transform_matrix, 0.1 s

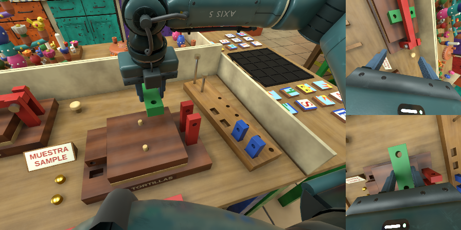R 436 -61 155, 26 0 -97, -1 -100 0, 39. L 454 299 230, 51 9 -86, 77 -50 41, 86. Base. Head -16 46. Camera 107 -23 414, 67 -20 -71, -28 -96 0
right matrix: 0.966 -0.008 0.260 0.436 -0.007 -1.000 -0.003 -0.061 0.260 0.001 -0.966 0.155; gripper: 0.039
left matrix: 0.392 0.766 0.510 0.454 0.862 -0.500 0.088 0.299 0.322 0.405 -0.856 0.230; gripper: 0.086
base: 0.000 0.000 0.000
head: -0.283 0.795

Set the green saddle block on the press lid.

right matrix: 0.967 -0.005 0.254 0.386 -0.005 -1.000 0.000 -0.031 0.254 -0.002 -0.967 0.147; gripper: 0.029
left matrix: 0.392 0.765 0.510 0.454 0.862 -0.500 0.088 0.299 0.322 0.406 -0.855 0.230
